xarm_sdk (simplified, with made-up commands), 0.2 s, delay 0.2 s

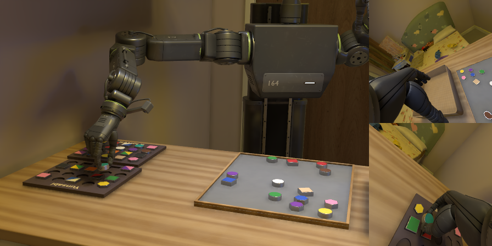R 512 -557 56, -1 0 -100, 82 -57 0, 13, tips 12 22 104, 13 57 105, 6 37 55, -8 34 50, -18 34 46. L 510 55 373, 0 0 -100, -100 0 0, 81, tips 13 10 103, 18 -89 104, 3 -90 105, -11 -90 102, -24 -88 86. Base. Camera 1631 -427 415, -97 5 -23, 5 100 1
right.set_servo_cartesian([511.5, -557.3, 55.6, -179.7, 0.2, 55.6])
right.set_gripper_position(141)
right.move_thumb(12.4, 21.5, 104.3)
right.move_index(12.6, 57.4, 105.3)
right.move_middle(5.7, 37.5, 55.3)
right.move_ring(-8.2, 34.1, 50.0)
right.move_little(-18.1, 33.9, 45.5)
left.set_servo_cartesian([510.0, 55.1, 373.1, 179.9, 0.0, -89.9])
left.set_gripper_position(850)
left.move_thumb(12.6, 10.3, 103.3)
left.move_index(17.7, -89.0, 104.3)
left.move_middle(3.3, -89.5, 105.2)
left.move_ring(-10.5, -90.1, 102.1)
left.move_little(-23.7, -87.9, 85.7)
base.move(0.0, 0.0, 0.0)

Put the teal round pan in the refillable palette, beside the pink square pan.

right.set_servo_cartesian([498.7, -657.9, 48.9, -179.8, 0.6, 48.5])
right.set_gripper_position(0)
right.move_thumb(12.7, 28.2, 102.9)
right.move_index(13.7, 50.5, 103.5)
right.move_ring(-8.3, 34.3, 49.7)
right.move_little(-17.8, 33.9, 45.5)
left.set_servo_cartesian([509.9, 55.2, 373.1, 179.9, 0.1, -89.9])
